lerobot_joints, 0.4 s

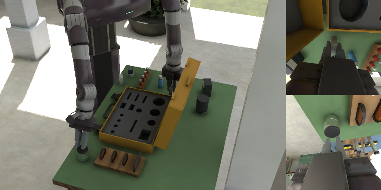R joints 15 88 -1 50 -34 24 -120, 637 -392 88, 29 -31 -91, 73 69 -1, 16. L joints -7 73 2 92 -1 13 -47, 472 139 65, 0 0 -100, -82 -58 0, 17. Torso joints 978. Base. Camera 1636 -635 1177, -68 36 -64, 47 88 0
{"right_j1.pos": 14.7, "right_j2.pos": 88.0, "right_j3.pos": -0.6, "right_j4.pos": 50.4, "right_j5.pos": -33.6, "right_j6.pos": 24.3, "right_j7.pos": -119.6, "right_grip.pos": 17, "left_j1.pos": -7.1, "left_j2.pos": 73.0, "left_j3.pos": 2.0, "left_j4.pos": 91.7, "left_j5.pos": -1.2, "left_j6.pos": 13.0, "left_j7.pos": -46.6, "left_grip.pos": 18, "t1.pos": 978.4, "forward.pos": 0.0, "left.pos": 0.0, "turn_left.pos": 0.0}

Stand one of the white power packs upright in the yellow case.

{"right_j1.pos": 14.7, "right_j2.pos": 88.2, "right_j3.pos": -0.8, "right_j4.pos": 50.2, "right_j5.pos": -33.5, "right_j6.pos": 24.4, "right_j7.pos": -119.8, "right_grip.pos": 17, "left_j1.pos": -14.5, "left_j2.pos": 63.0, "left_j3.pos": 1.9, "left_j4.pos": 98.7, "left_j5.pos": 0.2, "left_j6.pos": 16.6, "left_j7.pos": -39.1, "left_grip.pos": 12, "t1.pos": 978.3, "forward.pos": 0.0, "left.pos": -0.1, "turn_left.pos": 0.0}
